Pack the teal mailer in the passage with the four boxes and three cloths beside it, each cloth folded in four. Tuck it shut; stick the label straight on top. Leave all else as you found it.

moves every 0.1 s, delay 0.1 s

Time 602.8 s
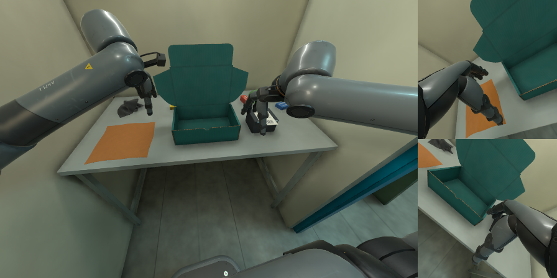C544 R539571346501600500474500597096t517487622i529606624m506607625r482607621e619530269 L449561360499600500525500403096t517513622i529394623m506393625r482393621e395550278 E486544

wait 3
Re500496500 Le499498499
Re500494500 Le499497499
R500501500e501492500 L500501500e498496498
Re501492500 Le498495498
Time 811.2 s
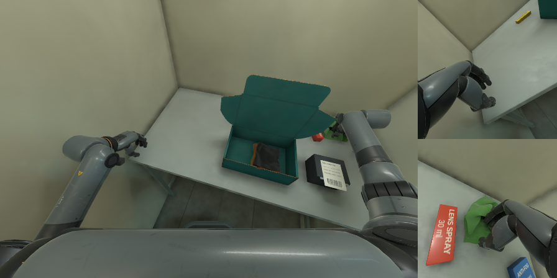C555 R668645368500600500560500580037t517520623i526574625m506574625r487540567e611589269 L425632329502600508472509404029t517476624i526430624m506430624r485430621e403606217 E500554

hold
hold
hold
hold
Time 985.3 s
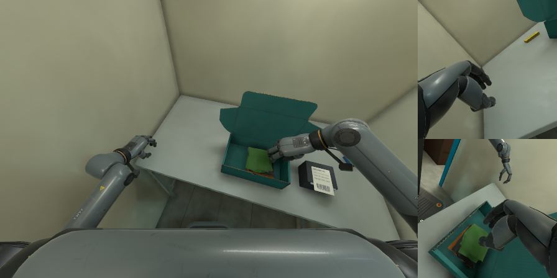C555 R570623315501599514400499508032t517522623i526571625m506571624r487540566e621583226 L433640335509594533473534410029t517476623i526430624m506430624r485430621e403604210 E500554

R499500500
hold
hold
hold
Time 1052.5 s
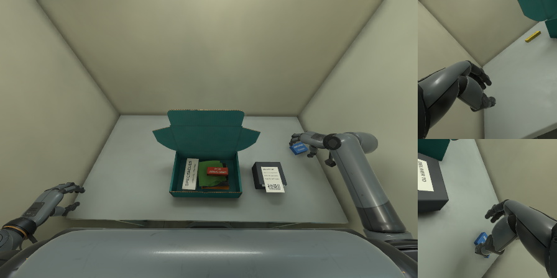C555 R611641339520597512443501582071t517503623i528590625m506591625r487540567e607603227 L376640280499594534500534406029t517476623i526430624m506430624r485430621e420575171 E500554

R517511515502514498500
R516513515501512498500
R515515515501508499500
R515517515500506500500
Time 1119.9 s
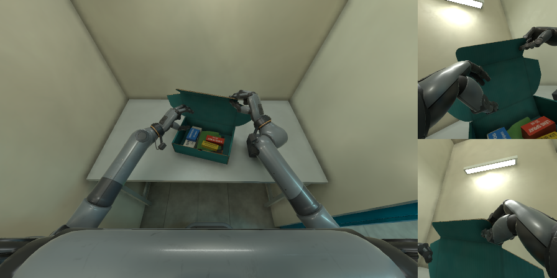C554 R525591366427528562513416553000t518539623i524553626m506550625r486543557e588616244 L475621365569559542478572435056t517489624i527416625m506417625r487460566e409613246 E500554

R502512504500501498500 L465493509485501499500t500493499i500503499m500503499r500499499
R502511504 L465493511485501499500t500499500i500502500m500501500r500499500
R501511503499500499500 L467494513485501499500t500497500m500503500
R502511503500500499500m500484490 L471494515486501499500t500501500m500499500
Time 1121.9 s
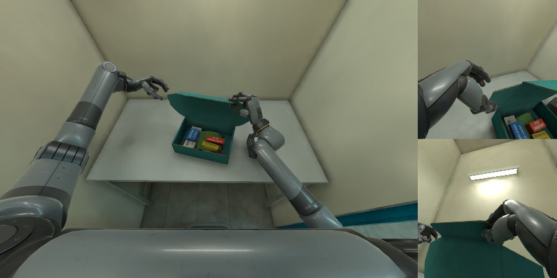C554 R524593365427522565511410543000t518539623i524552625m506551625r486543557e591615244 L443608397576564486478506403050t517487624i527420625m506420625r487459567e406583292 E500554

hold
hold
hold
hold
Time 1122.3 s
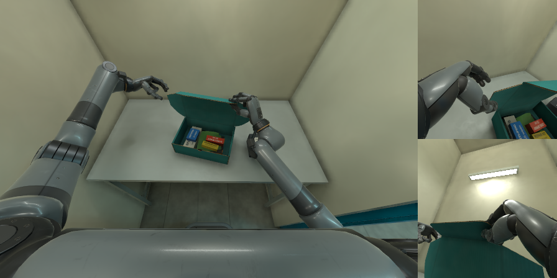C554 R524593365427523565511410543000t518539623i524552625m506551625r486543557e591615244 L443608397576564486477506403050t517487624i527420625m506420625r487459567e406582292 E500554

L501502503
hold
hold
hold
R501511502501501499500
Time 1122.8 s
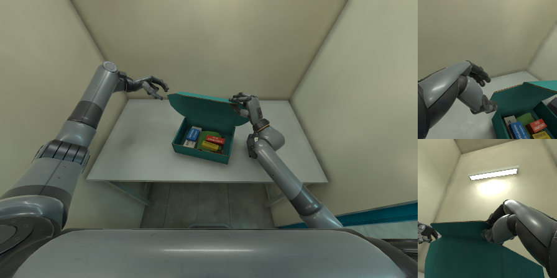C554 R524593365427523565511410543000t518539623i524552625m506551625r486543557e591615244 L443608398576564486477506403050t517487624i527420625m506420625r487459567e406582292 E500554

R501514501504501498500
R501516501505500497500
R501516502505500497500
R502516503504500498500i499483493
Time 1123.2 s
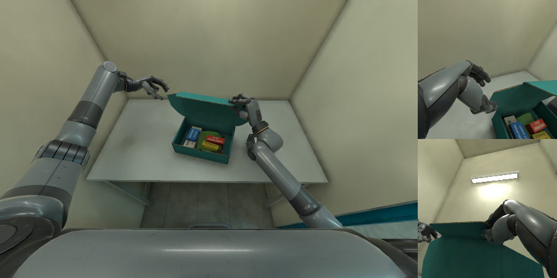C554 R524595365428519567509407536000t518539623i524551625m506552625r486543557e592615245 L443608398576564486477506403050t517487624i527420625m506420625r487459567e407582293 E500554

R502517503504500498500
R502517503504500498500
R502516503503500498500t506528487i499485494m500479488
R502515503502500499500
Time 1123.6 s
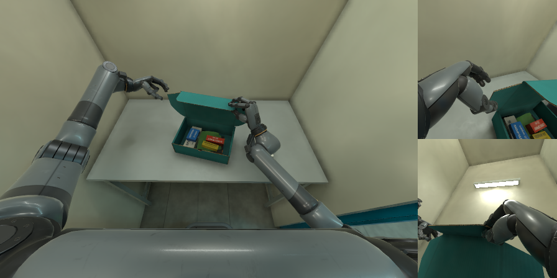C554 R524598365429514569507404527000t516538623i524550625m506554626r486543557e592614246 L443608398576564486477506403050t517487624i527420625m506420625r487459567e406582292 E500554

R502515503501500499500m500480488
R502514504
hold
hold
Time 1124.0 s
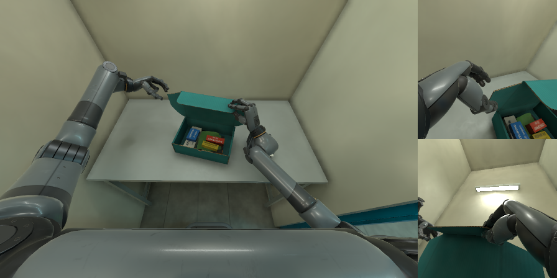C554 R524600365429510570506402521000t516538623i524550625m506555626r486543557e592614248 L443608398576564486477506403050t517487624i527420625m506420625r487459567e406582293 E500554

hold
R502506502493500500500t508529486i499487494m500478488
R501501501490500501500t506522491i499490496m500483492
R502497502487500502500t502508498i500497499m500494498
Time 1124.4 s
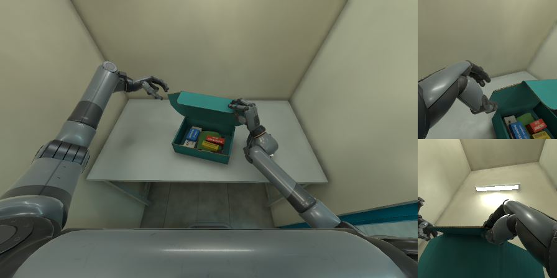C554 R524599365429511569507403523000t516538623i524550625m506555626r486543557e592614247 L443608398576564486477506403050t517487624i527420625m506420625r487459567e406582292 E500554

R502495503487500502500t500499500i500501500m500501500
R502495503487500502500t500498500i500501500m500503500
R501495503489500502500t500500499i500499500m500501500
R501497502493500502500t500499500i500499500m500501500
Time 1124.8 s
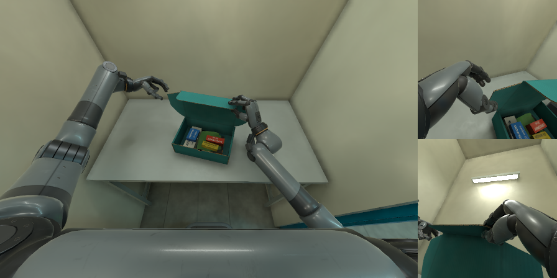C555 R524596365429521567509408538002t516537623i524553626m506557626r486543557e591615243 L443609397576564486477505403050t517487624i527420625m506420625r487459567e406582292 E500554

Rt500496500i500501500m500503500
Rt500490500i501512498m500509499r500498504
Rt500486500i502518498m500514498r500497506
Rt500483500i503525494m500516499r500498507
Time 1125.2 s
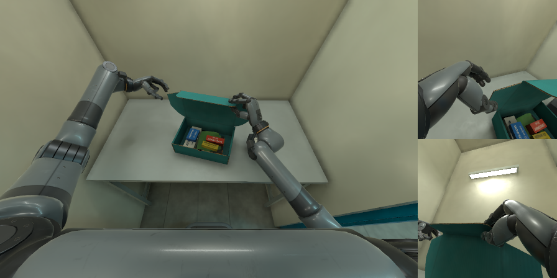C555 R524595365428523566510411543010t516533623i524557627m506561625r486543557e590615243 L443608397576564486477506403050t517487624i527420625m506420625r487459567e406582292 E500554

Rt501482501i503527494m500516500r500499506
Rt501488500i502517497
Rt500495500i500503502m500505500
Ri499494504r500500501
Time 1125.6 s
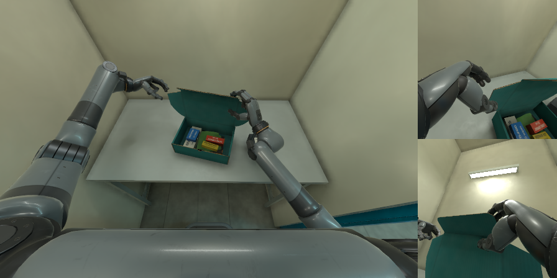C555 R524596365428524565510411544054t517513624i527587621m506580625r487540565e590615243 L443609397576564486477505403050t517487624i527420625m506420625r487459567e406582292 E500554

R502499499r500500501
R508497492497500500500
R516495486494500501500i500497501
R519493484493500501500i500497500
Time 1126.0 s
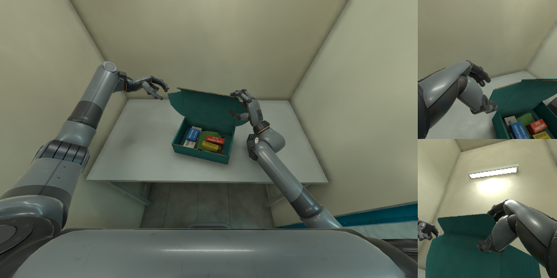C555 R526595364428525565510411545052t516512623i527582624m506581625r487540567e591615241 L443609397576564486477505403050t517487624i527420625m506420625r487459567e406582291 E500554

R519494487493500501500
R518496494491501501500i500498500
R517497500488501501500
R515498505486501502500i500501500
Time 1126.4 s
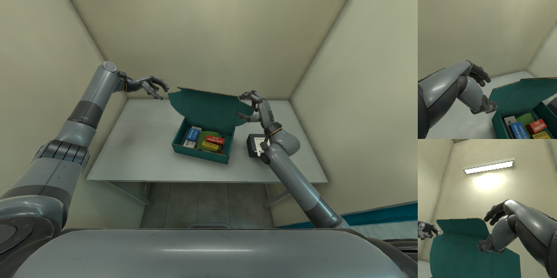C555 R534593359428531562512418555051t516512623i527580625m506581625r487540567e596612234 L443608397576564486477506403050t517487624i527420625m506420625r487459567e406582292 E500554

R514499508486501502500
R514499509486501502500
R515499509486502502500t500501500m500499500
R516499509486502502500
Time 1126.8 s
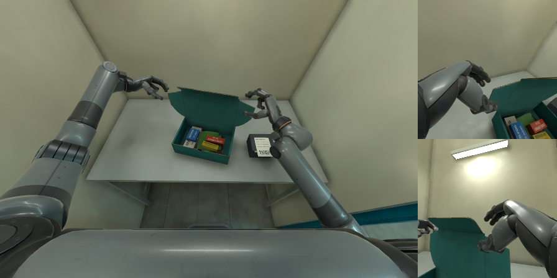C555 R540593361428542555515431571052t516512623i527580625m506581625r487540567e598611235 L443609397576564486477505403050t517487624i527420625m506420625r487459567e406582292 E500554

R515499508486501501500
R514500508486501501500
R513503508486501501500
R512507508486501502500
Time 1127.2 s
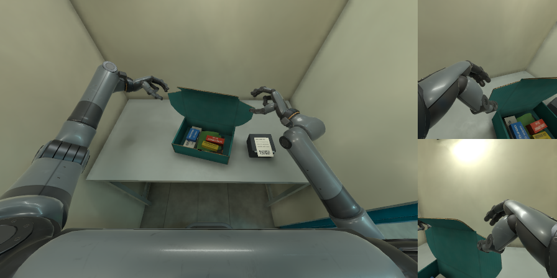C555 R547593365428551547517448584051t517513623i527581625m506580625r487540567e603608240 L443609397576564486477505403050t517487624i527420625m506420625r487459567e406582292 E500554

R512511507486501502500
R511514506486501501500e505495509
R510516505487501501500e503495509
R509516505487502501500e505493509
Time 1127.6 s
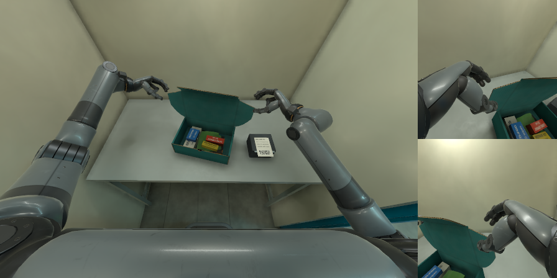C555 R552598368427558536520468593050t517513623i527581625m506580625r487540567e606604244 L443609397576564486477505403050t517487624i527420625m506420625r487459567e406582292 E500554

R510517506486502501500e507492511
R510517506486501502500
R509516506487501502500
R505509503492500501500
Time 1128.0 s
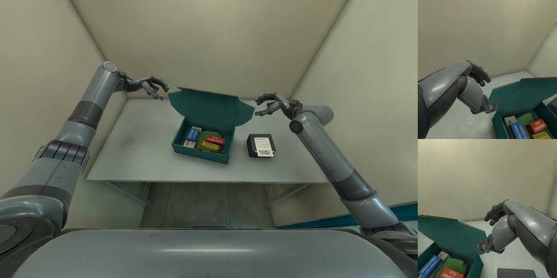C555 R556606370426563525522488597050t517513623i527581625m506580625r487540567e609601249 L443609397576564486477505403050t517487624i527420625m506420625r487459567e406582292 E500554

R502503500497500500500
hold
hold
R492503503 L509503500499500500500
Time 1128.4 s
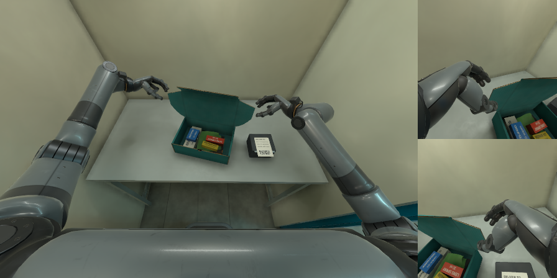C555 R557608370426564520522495597050t517513623i527581625m506580625r487540567e610600250 L443609397576564486477505403050t517487624i527420625m506420625r487459567e406582292 E500554

R484507506499501500500 L518506500
R480508508498501500500 L521508500498501501500
R481507507 L519507500
R488503504 L512504500
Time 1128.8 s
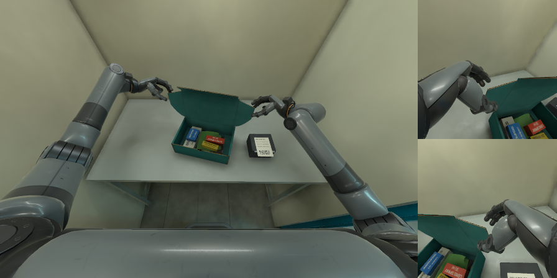C555 R552611372426564520523496597050t517513623i527581625m506580625r487540567e606602254 L449611397575564484477503403050t517487624i527420625m506420625r487459567e408584292 E500554

hold
hold
hold
hold
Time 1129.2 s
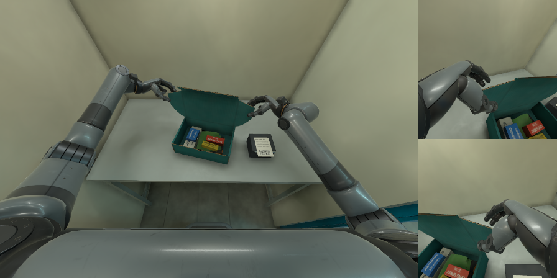C555 R549611373426564520523497597050t517513623i527581625m506580625r487540567e605603255 L452612397575564484477503403050t517487624i527420625m506420625r487459567e409584292 E500554

L500500500
Rt500505500i500495500m500495500 Lt500495500i500505500m500505500
hold
Rt500505500i500495500m500495500 Li500505500m500505500
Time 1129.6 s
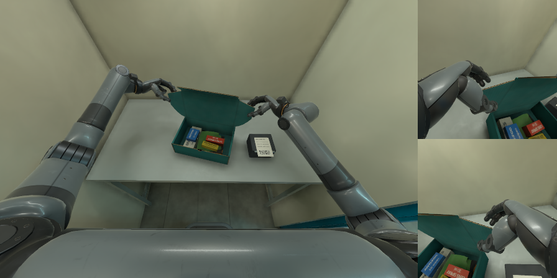C555 R549611373426564520523497597049t517514623i527580625m506579625r487540567e605603255 L452612397575564484477503403048t517486624i526421625m506421625r487459567e409584292 E500554

Rt500504500i500495500m500495500 Lt500496500i500505500m500505500
Rt500504500i500495500m500495500 Lt500496500i500505500m500505500
Ri500495500m500495500 Lt500496500i500505500m500505500
Rt500504500i500495500m500495500 Lt500496500i499505500m500505500
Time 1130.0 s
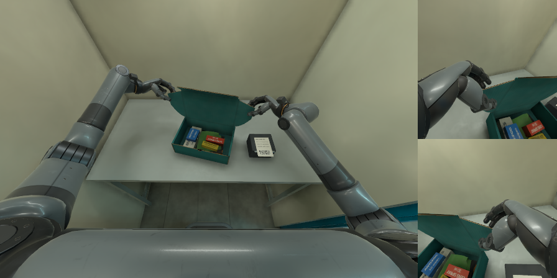C555 R549611373426564520523497597036t517520623i526573625m506572625r487540567e605603255 L452612397575564484477503403036t517480624i526428625m506428625r487459567e409585292 E500554

Rt500504500i500495500m500495500 Lt500496500i499505500m500505500
Rt500504500i500495500m500495500 Lt500496500i499506500m500505500
Rt500504500i500495500m500495500 Lt500495500i499506500m500505500
Rt500504500i500495500m500495500 Lt500495500i499506500m500505500
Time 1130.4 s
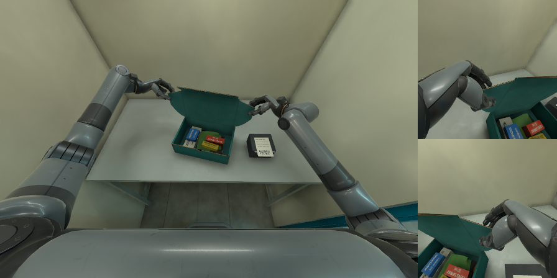C555 R549611373426564520523497597026t517524624i525567625m506566625r487540567e605603255 L452612397575564484477503403025t517476624i525434625m506434625r487459567e409585292 E500554

Rt500504500i500495500m500495500 Lt500495500i499506500m500505500
Rt500504500i500495500m500495500 Lt500495500i499506500m500505500
Rt500505500i500495500m500495500 Lt499495500i499506500m500505500
Rt500505500i499495500m500495500 Lt499495500i499506500m500505500
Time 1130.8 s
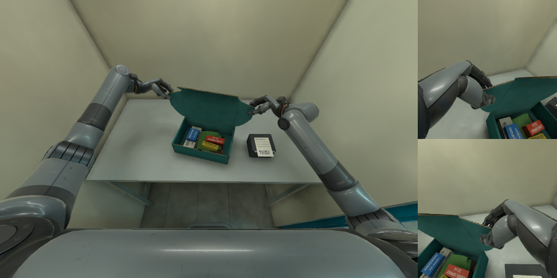C555 R549611373426564520523497597015t517528624i525561625m506560625r487540567e605603255 L452612397575564484477503403013t517470624i525441625m506440625r487459567e409585292 E500554

Rt500505500i499495500m500495500 Lt500495500i499506500m500505500
Rt500505500i499494500m500495500 Lt500495500m500505500
Rt500505500i500495500m500496500 Lt500494500i500502499m500504500
Rt500505500 Lt500499500i500503499m500501500
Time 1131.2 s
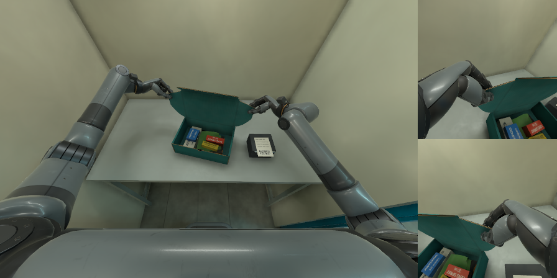C555 R549611373426564520523497597004t517534624i524555625m506554625r487540567e605603255 L452612397575564484477503403001t517464624i524447626m506446625r487459567e409584292 E500554

Rt501508497i500496498m500496498r500500499 Lt501488496i499509497m500505497r500500499
Rt502519492i499491495m500491494r500500497 Lt503476490i499514495m500510494r500500497
Rt504528486i499486493m500486491 Lt505468484i499517492m500513492
Rt504528487r500500497 Lt505470485r500500497
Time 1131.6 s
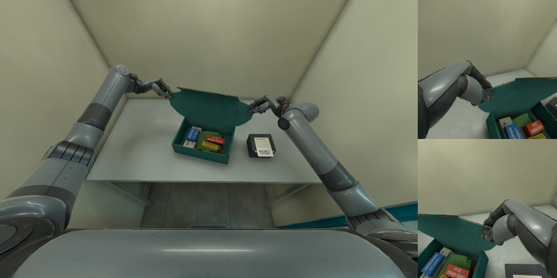C555 R549611373426564520523497597000t517537623i524552624m506552624r487540566e605603255 L452612397575564484477503403000t516463624i524449625m506448624r487459566e409584292 E500554

Ri499486493m500486492r500500497 Lt505469486i498519492m500513493r500500497
Rr500500497
Rr500500497 Lr500500497
Ri499486494r500500497
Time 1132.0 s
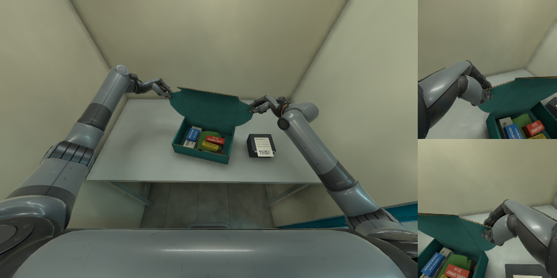C555 R549611373426564520523497597000t516538623i524551624m506552624r487540562e605603255 L452612397575564484477503403000t516462624i524449625m506449624r487459562e409585292 E500554

R500500498499504500500 L499500498499496500500t505469485r500500497
R499501496499511500500r500501498 L498500494499489500500
R498501493500517500500 L497500491500483500500e477512470
R497501491500519501500 L497500490500481499500r500499498
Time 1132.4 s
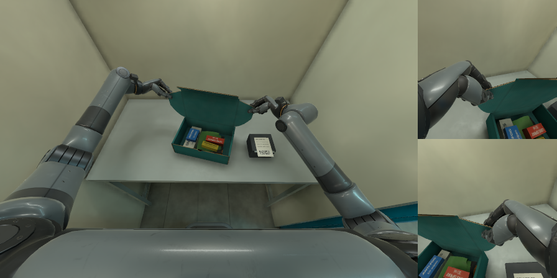C555 R548611373428564525530497595000t516538623i524551624m506552624r487540559e602606253 L452612396576564489484502401000t516462624i524449625m506449624r487459559e406587288 E500554

R496502492500519501500r500501499 L498500491500481499500
R496502493500519500500 L500501491500482499500
R494502492499519500500 L502501490500482499500
R492502491499519501500 L503501488499482499500
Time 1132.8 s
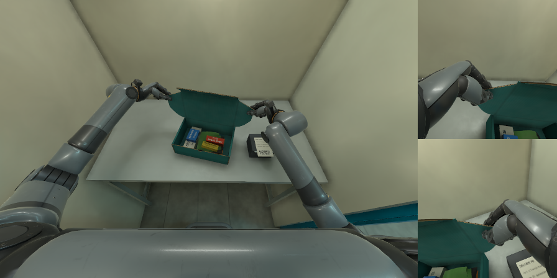C555 R548611371437563545556497583000t516538623i524550624m506553625r487542557e589615247 L451612394576564511512503401000t516462624i524450625m506448625r487458557e398591276 E500554

R491502491500517501500 L504501486499482499500m500515491r500499500
R490502492500514500500t506527488m500483490r500501499 L505501484500483499500
R490502494500510500500e482505497 L506501481500484499500
R489502495500506501500 L506501478500485499500
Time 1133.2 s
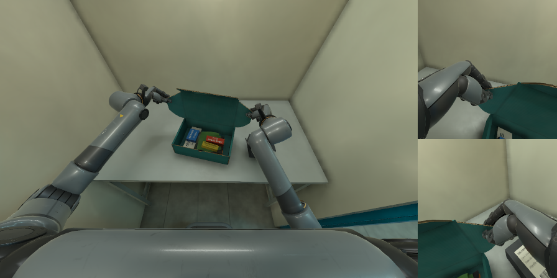C555 R546611367450563559575497566000t515538622i524551624m506553625r487542557e575621244 L451612389571564531538502407000t515462623i524450625m506447625r486458557e400600266 E500554

R491502497499503501500 L505500481500488499500
L504500490
hold
R496501501 L503501501
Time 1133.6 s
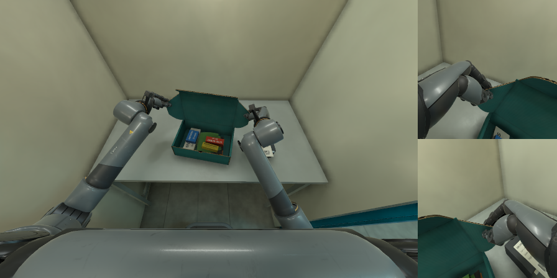C555 R544612366454563563579498561000t516539623i524551624m506553625r486543556e572622243 L452612382565563543553503415000t516462623i524449625m506448624r486457557e406608258 E500554

hold
R495502499 L505500495500499500500
R492502498 L507501486500495500500
R489502498500498501500 L509501480500493500500
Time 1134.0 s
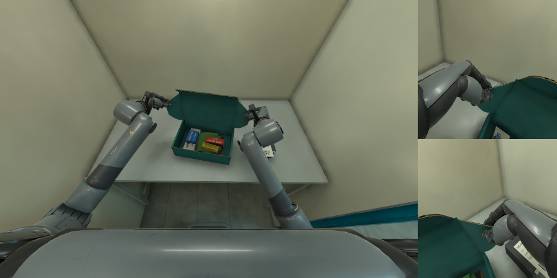C555 R544611365454563563579498561000t516539623i524551624m506553624r486543556e571622243 L452612381565563543554502416000t516462623i524449625m506448624r486457557e406609257 E500554

R488502498500495501500 L510501478499494499500t506469485m500513493
R488502499500494500500 L511501480499495499500e509509485
R489502500500494500500 L511501482500495500500i498520491m500511494
R489502501499494500500t505527487m500487492 L512501485500497500500
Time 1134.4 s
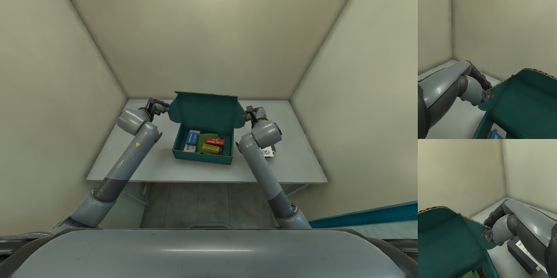C555 R540611365451562561577498564000t517538623i524552625m506550623r486543556e571622243 L454612373560562550563502422000t517462624i524447626m506450623r486457557e411614250 E500554

R490502501499495500500 L513502488499498500500
R491503501500496500500i499483492m500489493 L511502493
L509502497
R493503501499497501500
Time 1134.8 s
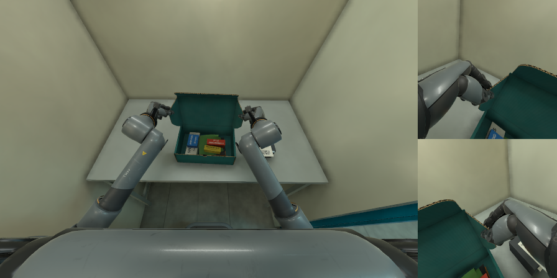C555 R538611364449563559574497567000t519537623i524553625m506550623r486543556e572622243 L456611368556563554568503427000t518462624i524446626m506450624r486457557e415616246 E500554

hold
hold
R497502501498497501500t501515495i499491497m500494497 L505501500498503499500t501484494i499511496m500505497
R499501500497497501500t501500500i500499500m500499500 L503501498497502499500t500501500i500499500m500501500
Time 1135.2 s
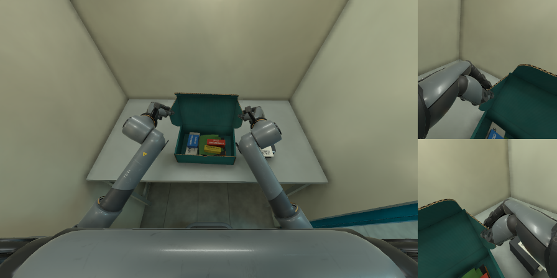C555 R538611364449563559574497567000t519537623i524554625m506550623r486543556e572622243 L456611367555563555568503427000t518462624i524446626m506450624r486457557e415616246 E500554

R496501499t500499500i500501500m500501500 L505501497m500499500
R494501497t500499500i500502500m500502500 L507501496t500501500i500499500m500498500
R494502496t500499500i500502500m500503500 L506501496t500501500i500499500m500498500
R494502497t500498500i500502500m500503500 L505502497499502500500t500502500i500499500m500497500
